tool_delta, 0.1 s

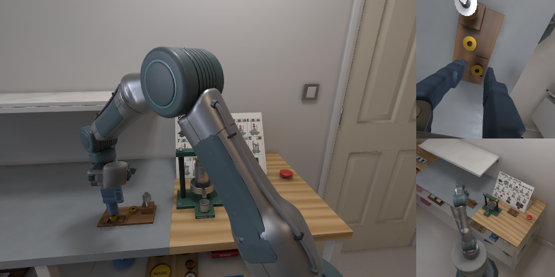R -306 453 573, 1 100 0, 10 -1 -100, 39. Base. Camera 515, 0 35 94, 100 1 0

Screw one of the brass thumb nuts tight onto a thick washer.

R489498515501499500500 B500500500
